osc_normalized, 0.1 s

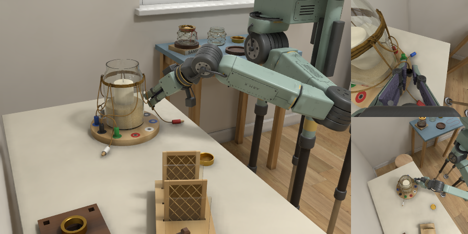R 630 12 81, 38 -67 -64, -87 -49 -1, 12. Base. Camera 965 988 522, -35 -83 -44, -93 38 2

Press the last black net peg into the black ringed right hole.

[0.018, 0.003, -0.018, -0.034, -0.020, -0.007, 0.89, 0.000, 0.000, 0.000]
